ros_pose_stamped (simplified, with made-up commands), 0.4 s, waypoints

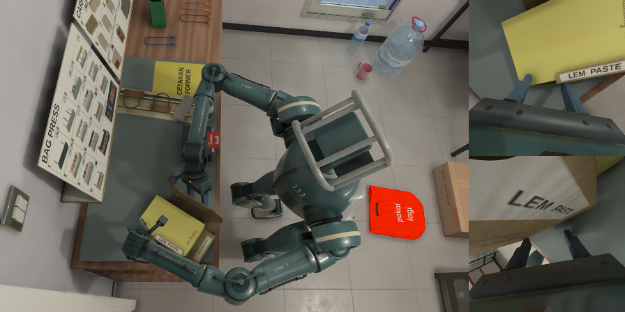R 410 -17 48, -2 53 -85, 52 -72 -46, 66. L 592 76 67, -8 -30 -95, -36 90 -25, 60. Base. Camera 488 319 1259, -18 -37 -91, -98 18 12
right_pose: {position: {x: 0.4098, y: -0.0170, z: 0.0484}, orientation: {x: -0.925, y: -0.262, z: -0.064, w: 0.269}}
right_gripper: {position: 0.0662}
left_pose: {position: {x: 0.5917, y: 0.0761, z: 0.0667}, orientation: {x: 0.175, y: -0.972, z: 0.142, w: 0.068}}
left_gripper: {position: 0.0598}
base: {forward: 0.0000, left: 0.0000, turn_left: 0.000}

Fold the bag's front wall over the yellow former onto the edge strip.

right_pose: {position: {x: 0.4123, y: -0.0152, z: 0.0475}, orientation: {x: -0.928, y: -0.252, z: -0.064, w: 0.268}}
right_gripper: {position: 0.0661}
left_pose: {position: {x: 0.5921, y: 0.0767, z: 0.0646}, orientation: {x: 0.176, y: -0.972, z: 0.139, w: 0.069}}
left_gripper: {position: 0.0597}
